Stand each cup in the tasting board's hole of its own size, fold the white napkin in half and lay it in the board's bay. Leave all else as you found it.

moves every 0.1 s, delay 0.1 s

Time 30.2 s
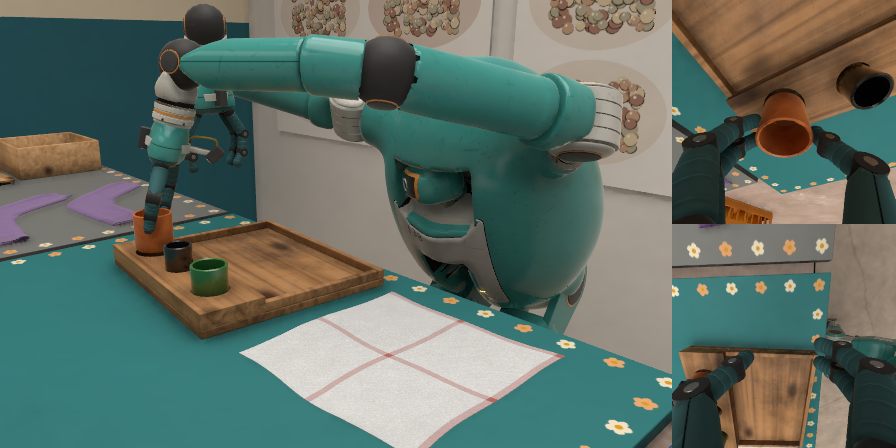C517 R442556523501600501574499567066t500458645i512540646m488541647e437519594 L428569475473596495515499401050t500535645i512468646m488468647e515515454

L500512500
L500511500
L500507500
hold
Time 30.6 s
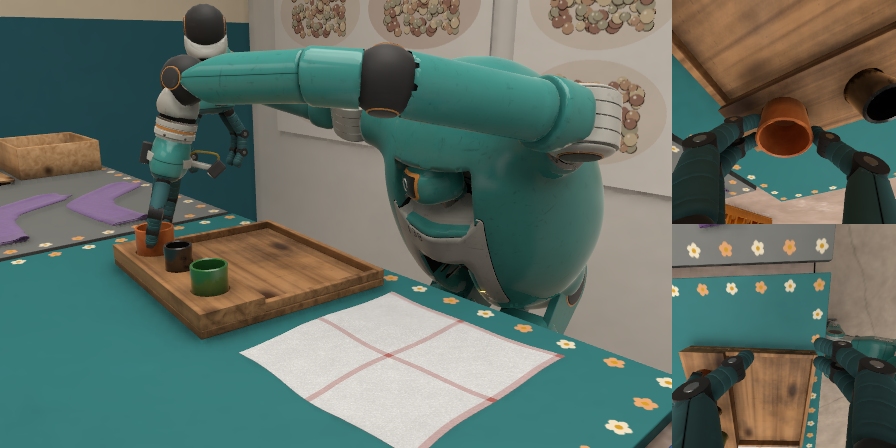C517 R442556523501600501574499567066t500458645i512540646m488541647e437519594 L428574475473596495515499401050t500535645i512468646m488468647e515517453

hold
L500500500t500493499i500506499m500506499
Lt500499500i500501500m500501500
L500499500t500502500i500498500m500498500
L500498500t500503500i500497500m500497500
L499493500t500503500i500496500m500496500
L501486499t500503500
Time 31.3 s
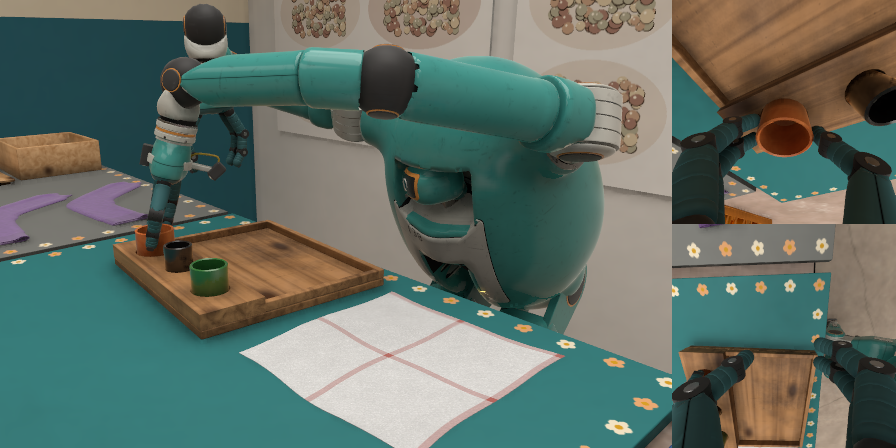C517 R442556523501600501574499567066t500458645i512540646m488541647e437519594 L428573474473596496515500401055t500538645i512466647m488466647e515516453

L507476494t500501500i500496500m500496500
R500500499 L515470487500501500500t500503500i500495500m500495500
R503501495 L526475477501507498500
R507502488 L536487468501512496500
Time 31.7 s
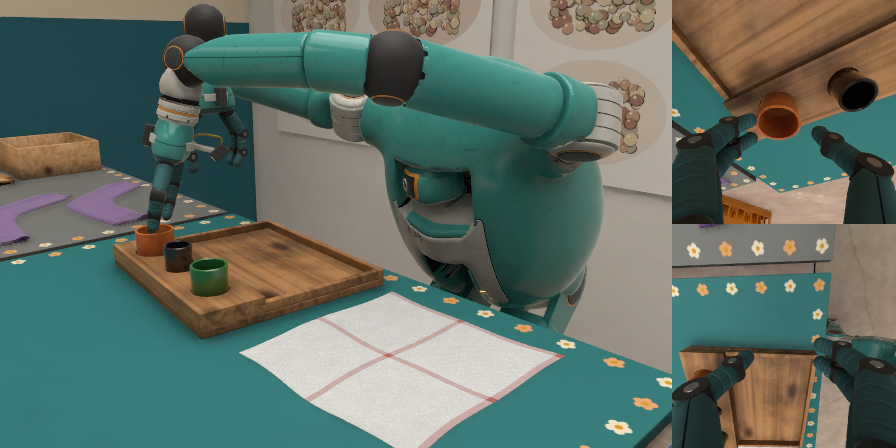C517 R443556523501600501574499567066t500458645i512540646m488541647e437519593 L434562469474596497511500401064t500541645i512460647m488460647e520509445

R513503477 L541497464501513496500
R518504467e485508459 L542501463500513496500
R522505459e486503453 L542503464500512496500e534497459
R525505456e490498449 L542504464500512496500e535498463
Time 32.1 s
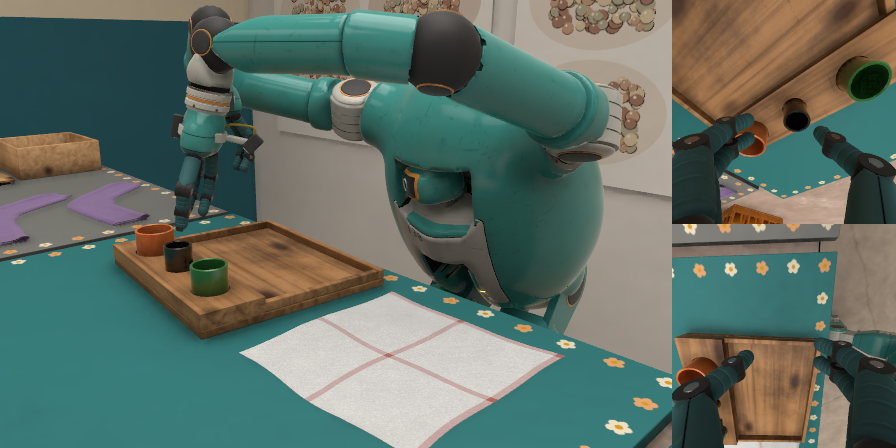C517 R449558512501600501574499567066t500458645i512540646m488541647e431523577 L450562456478598501494499400065t500542645i512459647m488459647e534507425

R526505454e494495449 L542504464500511496500e536500466
R525506454e498494449 L542505464500511496500e537503469
R525506455e501497449 L541503465500511496500e537503473
R526505455499500499500e505493451 L541504465500511496500e538504476
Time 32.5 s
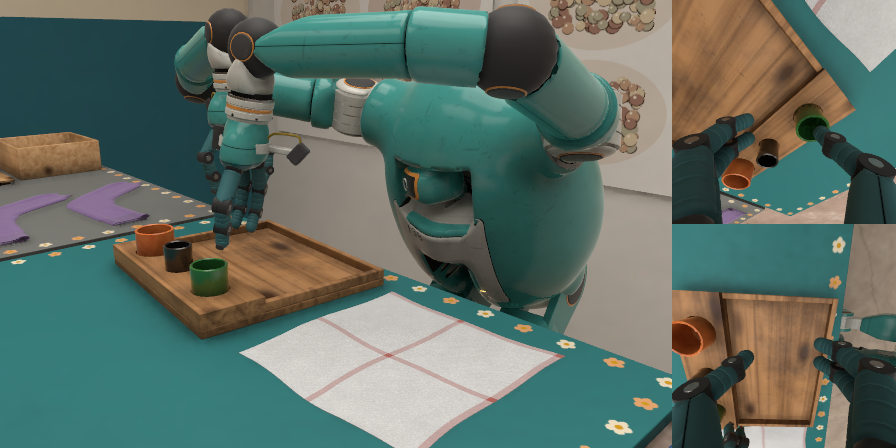C517 R460560492501600502574499567066t500458645i512540646m488541647e430521554 L468563440483598504477500403065t500542645i512459647m488459647e551507411

R526505455e509493452 L541503465499512496500e539503479
R525505455 L542504465499512496500e537504482
R525506455 L541504465499511496500e539505484
R525506455 L541504465499511497500e538504487
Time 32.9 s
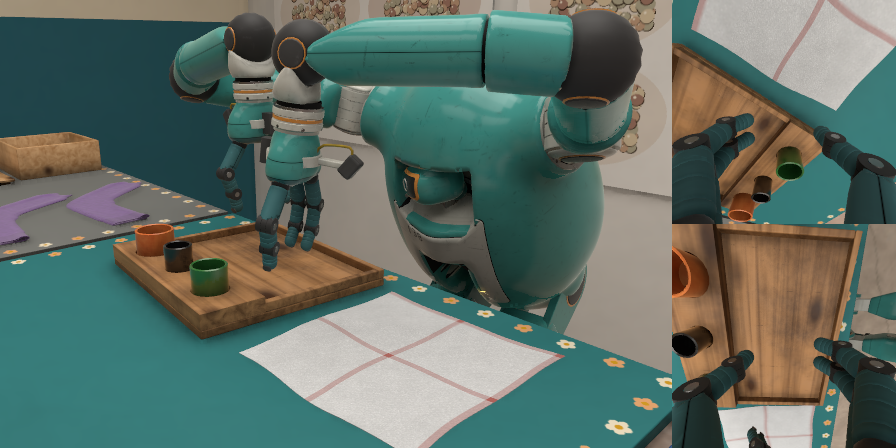C517 R471562473501600501574498567066t500458645i512540646m488541647e435519533 L486565425489599505461500408065t500542645i512459647m488459647e568509403

R525506455500500500500 L541504465499511497500e537503490
R525505456 L541503465499511496500
R526506456 L541504465499511496500
R526505455 L541503465499511497500
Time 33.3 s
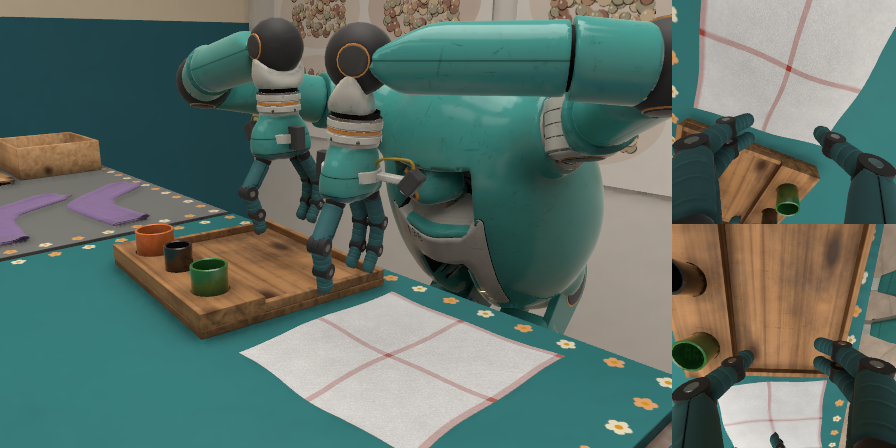C517 R483565451501600502574498567066t500458645i512540646m488541647e445520513 L506567408495600505444501417065t500542645i512459647m488459647e584511399

R526506455 L541504465498511497500
R525506455 L541504465498512497500
R523506458 L539503467498511497500
R521505463 L536502470498509498500e528500503
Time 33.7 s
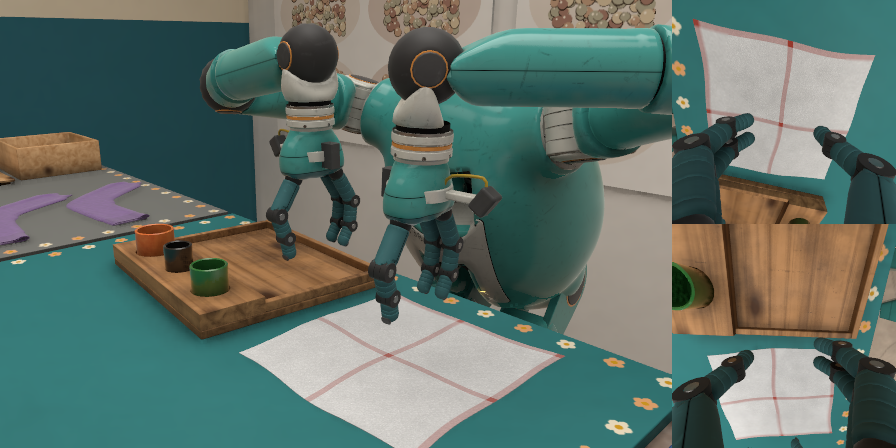C517 R492568434501600502574498567066t500458645i512540646m488541647e461521497 L522568395499600503432501426065t500542645i512459647m488459647e599513399

R515503473 L526502479499507499500e520499503
R509502484 L515501487499505499500e511499502
R504501492499500499500 L506501494
hold
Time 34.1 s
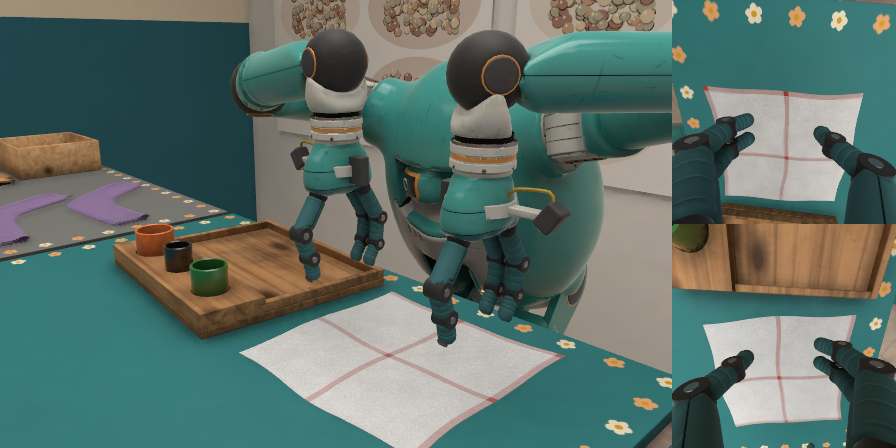C517 R498569424501600501574499567066t500458645i512540646m488541647e470521491 L532569387500600501426501433065t500542645i512459647m488459647e606513400

L500500500
hold
L500500500
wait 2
R499507501 L500507501
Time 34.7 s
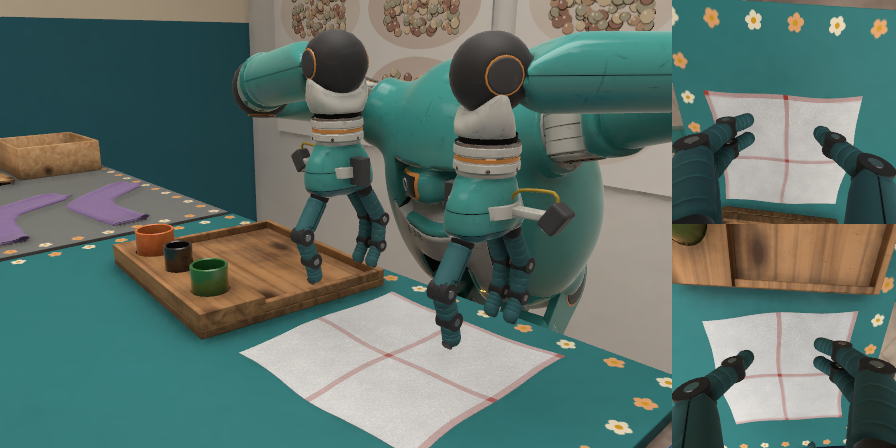C517 R498569424501600500574499567066t500458645i512540646m488541647e470521491 L532569386501600501426501433065t500542645i512459647m488459647e606513400

R498516501500499500500 L499515501500499500500
R496526501500498500500 L498525502500498500500
R495532500500498500500 L498531503500497500500
R496531500500498500500 L500529502
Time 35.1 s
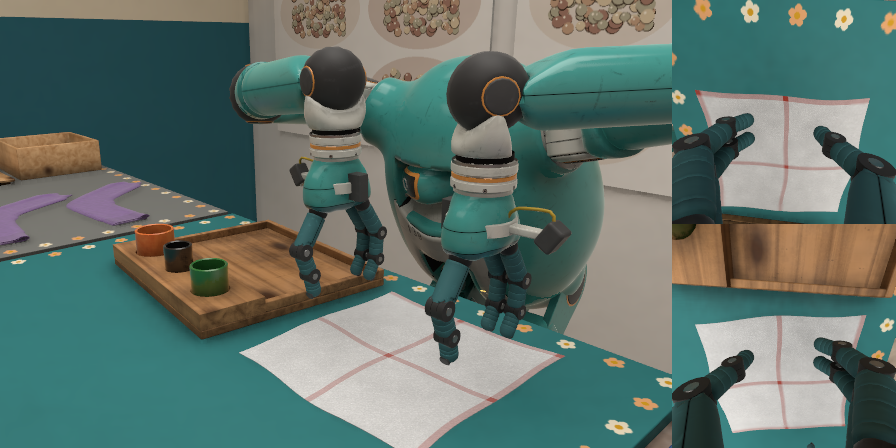C517 R497577424501600501573499568066t500458645i512540646m488541647e467526492 L532577387501600501427501432065t500542645i512459647m488459647e605515399

R498525500 L500523501
R500515500 L500515501
R500510500 L500510500
R500505500
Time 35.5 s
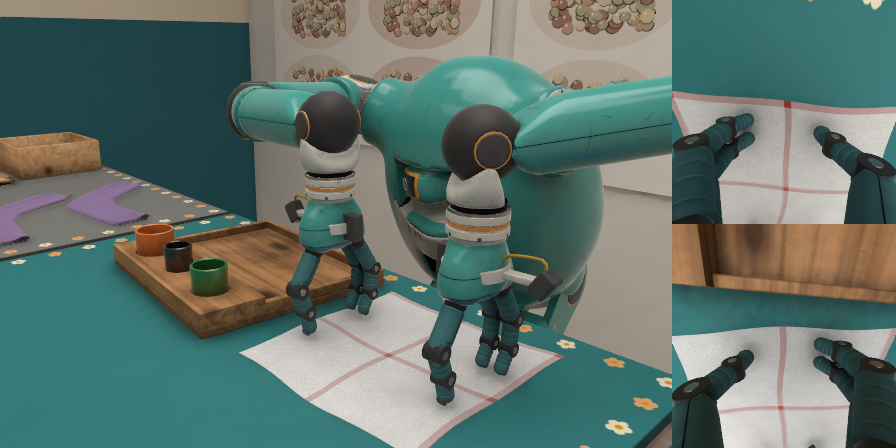C517 R496586424501600500572499570066t500458645i512540646m488541647e467530492 L531585388500600501428501431065t500541645i512459647m488459647e605517399

hold
hold
R501502499t500504500i500496500m500496500 L501503499t500496500i500504500m500504500
R501502498t500505500i500495500m500495500 L502502498t500495500i500505500m500505500
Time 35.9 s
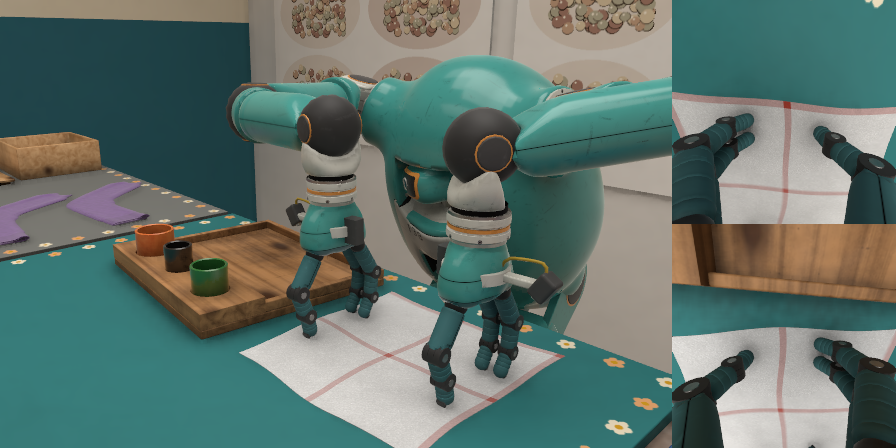C517 R497587424501600500572500569064t500458645i512539646m488539647e467530492 L531585388500600501428500431064t500541645i512460647m488460647e605517399

R503502497t500505500 L503502497
R505502497t500505500i500495500m500495500 L505502496t500495500i500505500m500505500
R505502496t500505500i500495500m500495500 L505502495t500495500i500505500m500505500
R505502496t500505500i500495500m500495500 L505502495t500495500i500505500m500505500
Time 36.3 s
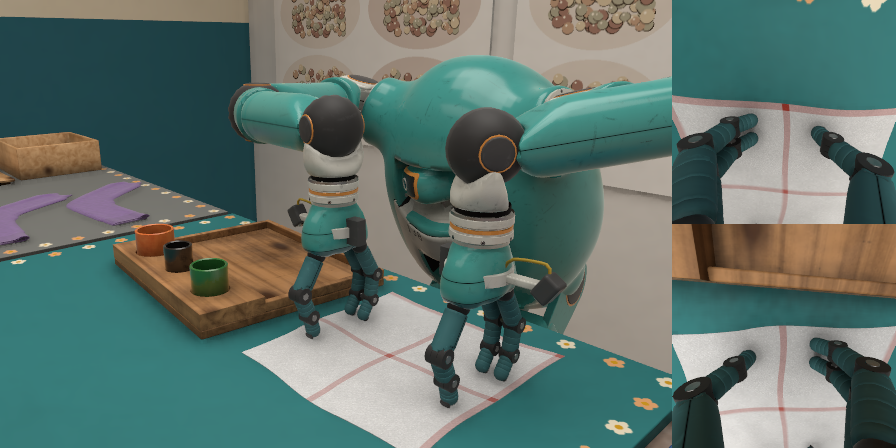C517 R498587423501600500572500569055t500462645i512534646m488534647e468530491 L532585386500600501428500431055t500537645i512465647m488465647e606517399

R505502496t500505500i500495500m500495500 L505502495t500495500i500505500m500505500
R505502496t500505500i500495500m500495500 L505502496t500495500i500505500m500505500
R505502496t500505500i500495500m500495500 L505502496t500495500i500505500m500505500
R505502496t500505500i500495500m500495500 L505502495t500495500i500505500m500505500
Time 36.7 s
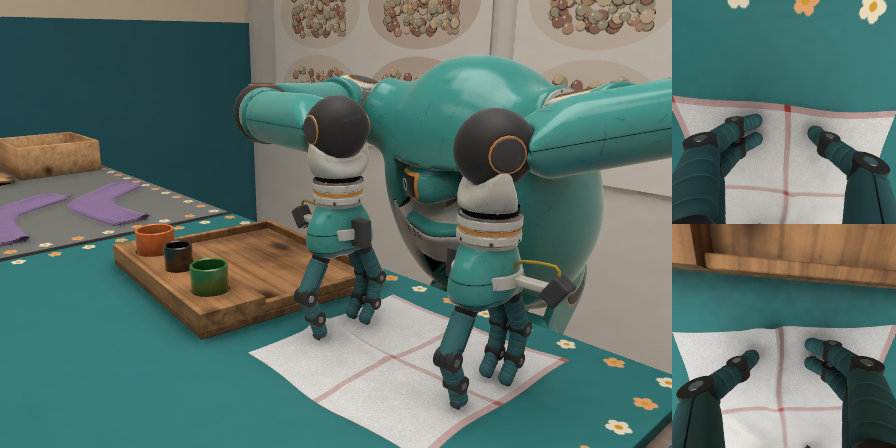C517 R499586421501600500572500569047t500465645i512529646m488529647e471530490 L534585385500600501428500431047t500534645i512470647m488470647e607517399

R505502496t500505500i500495500m500495500 L505502495t500495500i500505500m500505500
R505503497t500505500i500496500m500495500 L505502495t500495500i500505500m500505500
R505503497t500505500i500496500m500495500 L506502495t500495500i500505500m500505500
R505503496i500496500m500495500 L506502496t500495500i500505500m500505500
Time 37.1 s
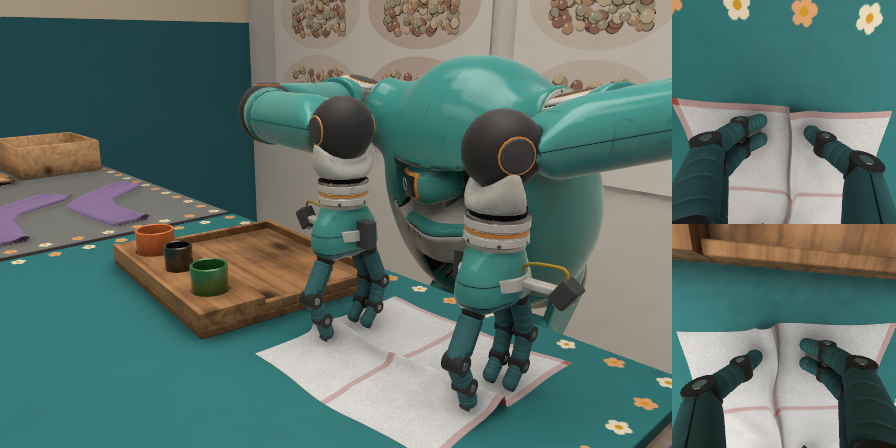C517 R500586420500600500572500569038t500468645i512524646m488523647e472530489 L535585383500600501428500431037t500530645i512475647m488475647e608518399

R506503496t500505500i500496500m500495500 L505502496t500495500i500505500m500505500
R506503496i500496500m500495500 L505502495t500495500i500505500m500505500
R505502496t500504500i500496500m500495500 L505502495t500495500i500505500m500505500
R505502496501500499500t500504500i500496500m500495500 L505502495t500495500i500505500m500505500
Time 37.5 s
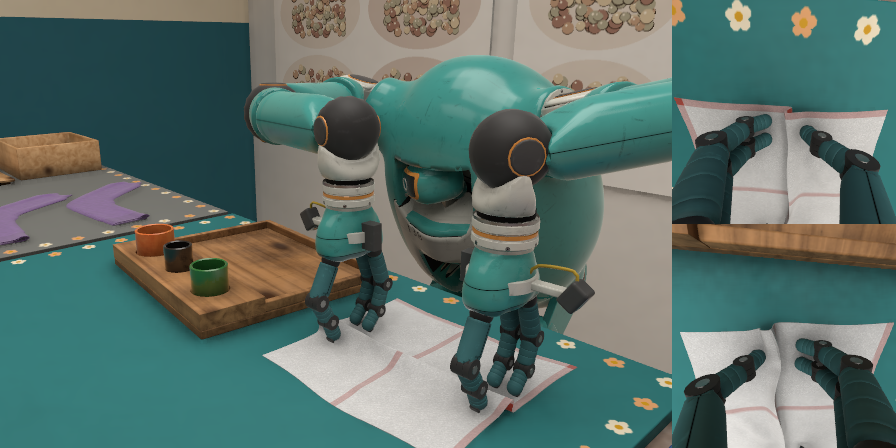C517 R502586418500600500572500569030t500472645i512520646m488518647e475530488 L536585382500600501428500431027t500525645i512480647m488481647e609518399

R505502496t500504500i500496500m500495500 L505502495t500495500i500505500m500505500
R506502496t500504500i500496500m500495500 L506502496t500495500i500505500m500505500
R506502496t500504500i500496500m500495500 L505502496t500495500i500505500m500505500
R505502496t500504500i500496500m500495500 L505502496t500495500i500505500m500505500
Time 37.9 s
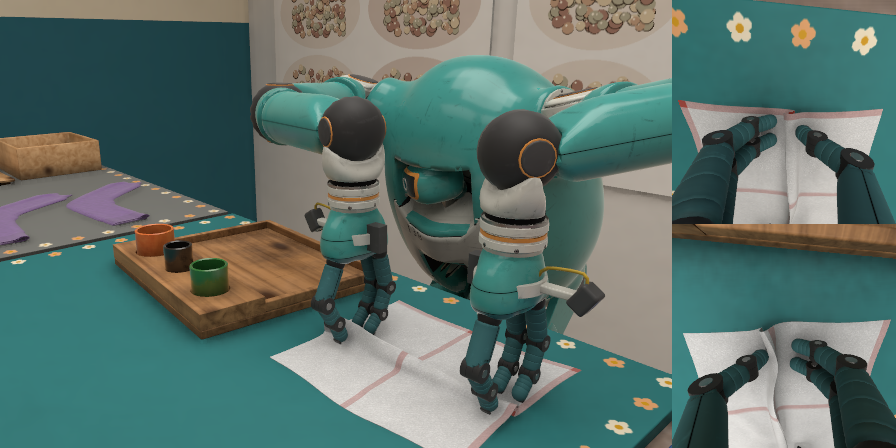C517 R503586417501600500573499569021t500475645i512515646m488512647e478530486 L538585381500600501428500431017t500520645i512486647m488486647e610518400

R505502497t500504500i500496500m500495500 L505501495t500495500i500505500m500505500
R505502497t500504501i500496501m500495500 L506501495t500495500i500505500m500505500
R505502496t500504500i500496500m500494499 L505501496t500495500i500505500m500505500
R505502496t500504500i500495500m500494500 L504501496t500495500i500505500m500506500
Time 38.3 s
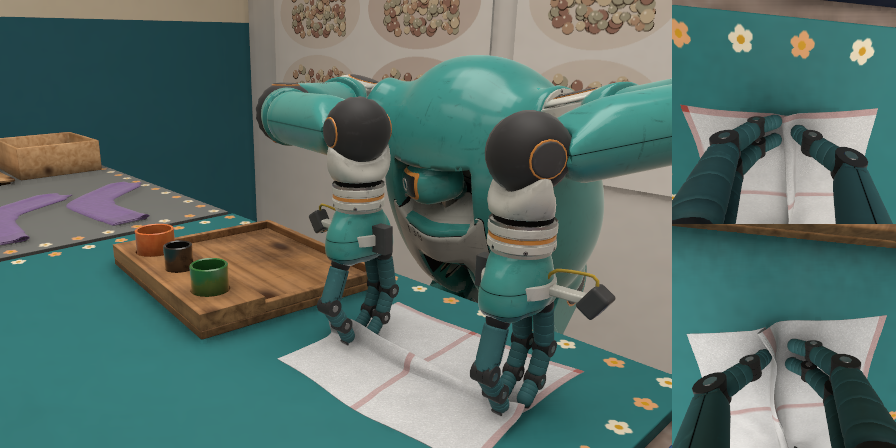C517 R505586415501600500572499569011t500480645i512510647m488506647e480530485 L540585379500600501428501431005t500514646i512492647m488492647e611518400

Rt500505500i500494500m500495500 L503501497t500495500i500505500m500506500
Ri500495500m500495500 Lt500495500i500506500m500506500
Rt500505500i500494500 Lt500495500i500506500m500505500
Rt500505500i500494500 Lt500498499i500502499m500502499
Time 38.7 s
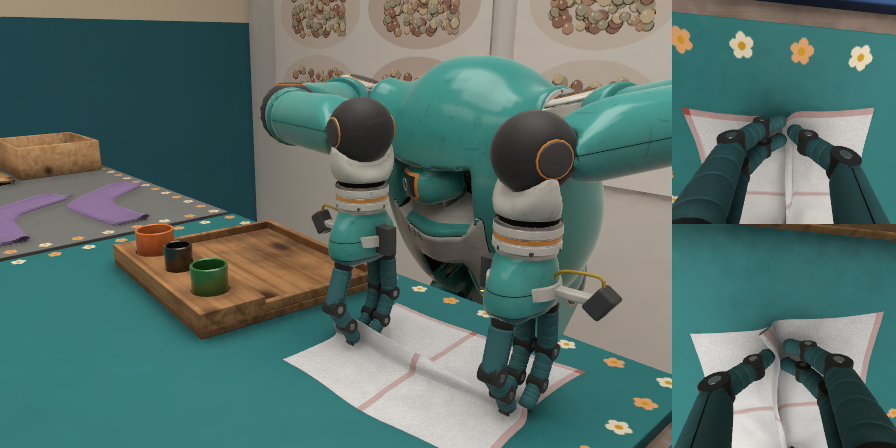C517 R505586415501600500572499569003t500482646i512505647m488501647e481530485 L540585378500600501428501431000t500512647i512496648m488497648e611518400

Rt500502499i500498499 Lt500492497i500506497m500506497
Rt500507497i500495497m500495498 Lt500487494i500509495m500510495
R502500500t500512495i500492495m500492496 L501499500t500484493i500511495m500512495
R502494501t500514495i500491496m500490495 L501494500
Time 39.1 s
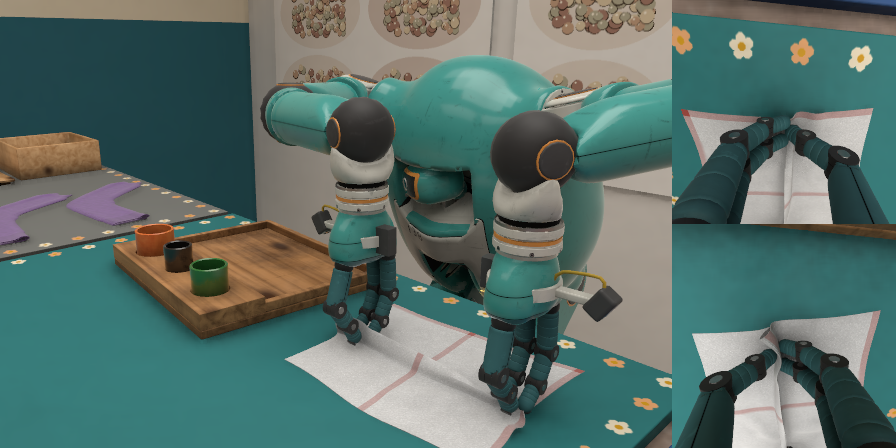C517 R505586415501600500572499569000t500485645i512501645m488499646e481530485 L540585378501600501428501431000t500507644i512500645m488499646e611518400

R500486501 L500486500t500489495
R500480500 L499480500
R500477500 L499477501m500507496
R500477500 L499477501e499491502
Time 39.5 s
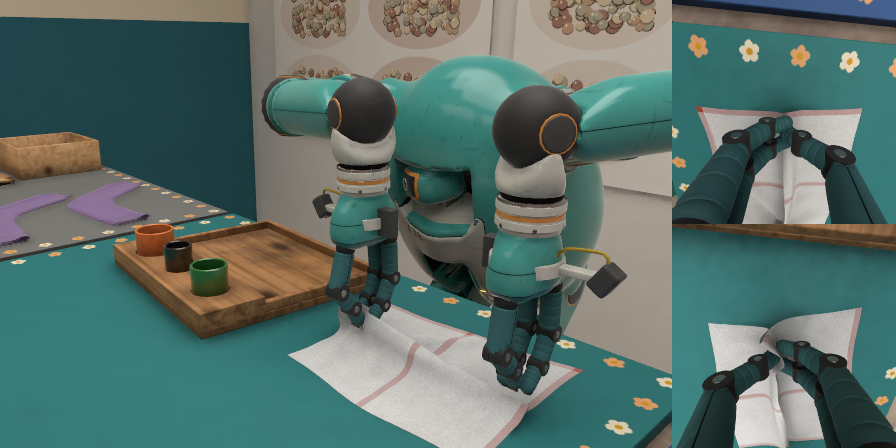C517 R506579415501600501572499569000t500487644i512500645m488499646e482526485 L540577378501600501428501431000t500504643i512501645m488503646e612516401

R500482499 L500482500
R501488500 L500488500t500496498i500501498m500500498
R501494500 L500494500
Li500502498m500501498
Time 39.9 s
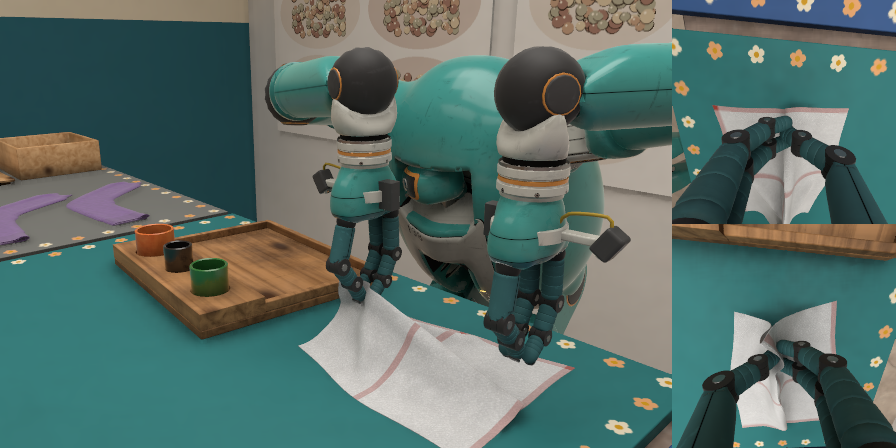C517 R506573415501600501572499569000t500487644i512500645m488499646e483523485 L540572378501600501428501431000t500504643i512500645m488501645e611514401

Lt500497499i500502499m500501499
Lt500503501i500499501m500497501
Li500498501
L500501500t500510502i500492502m500490502
L499502501t500522503i500479503m500479503
L498503501t500530502i500470502m500473502
L498504502t500525500i500474500m500474500
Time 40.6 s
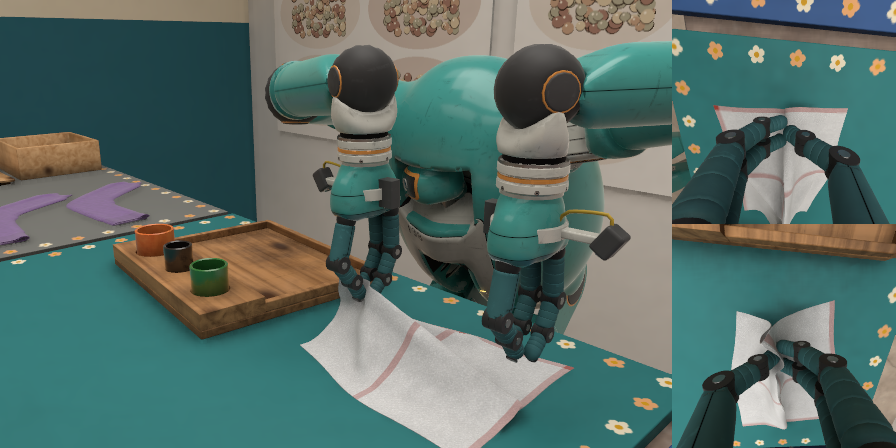C517 R506573415501600501572499569000t500487644i512500645m488499646e483523485 L540572379501600501428501431012t500517645i512487647m488488647e611514401

L497506503t500514499i500483499m500481499
L496507504m500489499
L495508505t500501500
L495509506m500499500
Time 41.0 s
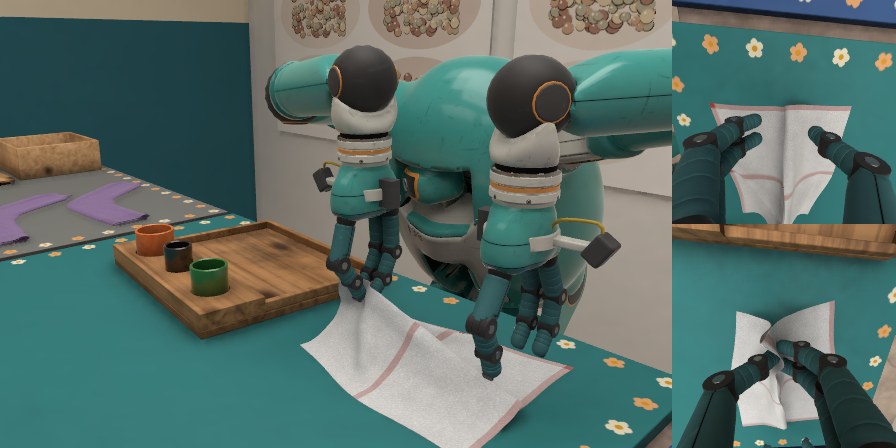C517 R506573415501600501572499569000t500487644i512500645m488499646e483523485 L538575380501600501428501431053t500536645i512466647m488466647e610514400

L496509505
L496508504499500501500
L497506503
L498505503
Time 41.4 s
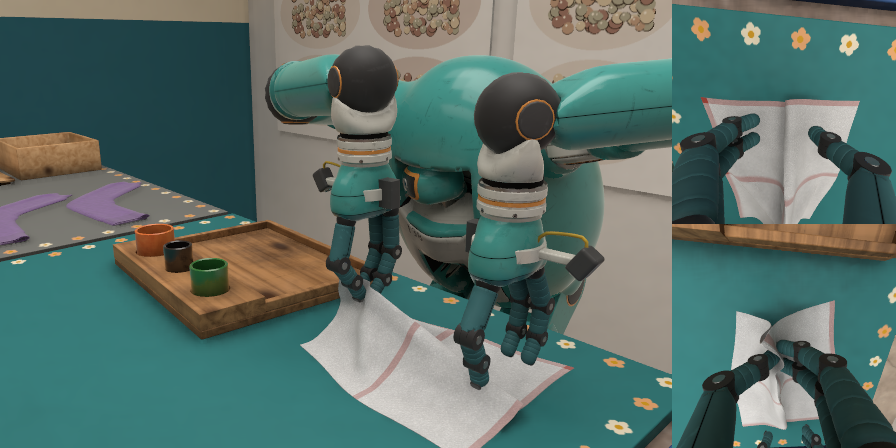C517 R506573415501600501572499569000t500487644i512500645m488499646e483523485 L537578382500600500428500431053t500536645i512466647m488465647e609515400

L498504502
L498503501
L499505501
L500508500
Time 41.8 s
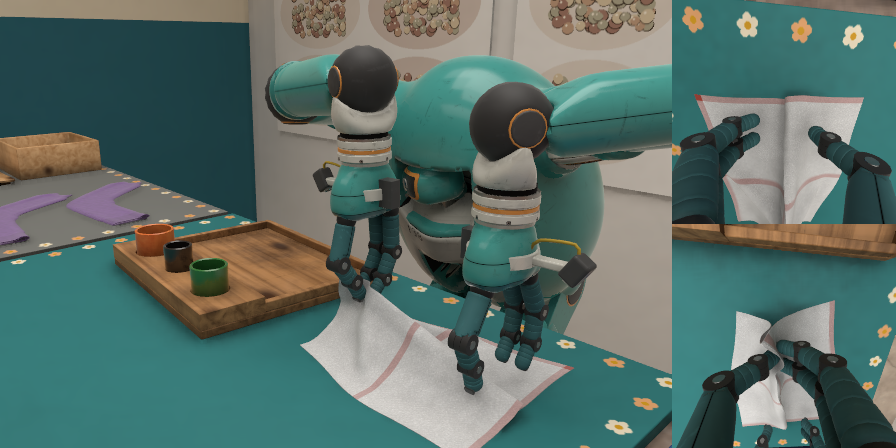C517 R506573415501600501572499569000t500487644i512500645m488499646e483523485 L536580383500600500428500431053t500536645i512466647m488466647e609516400

L500511500
L500512500
L500510500
L500508500t500503501i500496500m500496500
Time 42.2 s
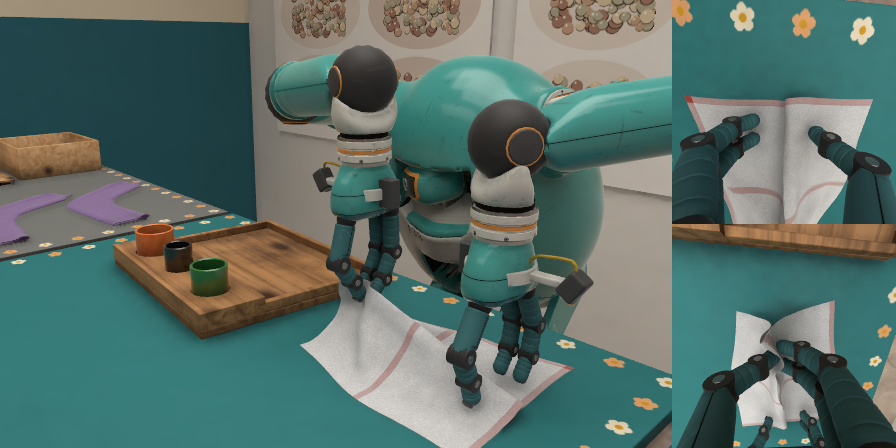C517 R506573415501600501572499569000t500487644i512500645m488499646e483523485 L536584383500600500428500431053t500536645i512466647m488466647e609517399

Lt500512501i500488500m500488500
L500503500t500520500i500478499m500478499
Lt500522500i500471499m500471499
Lt500519499i500472498m500473498
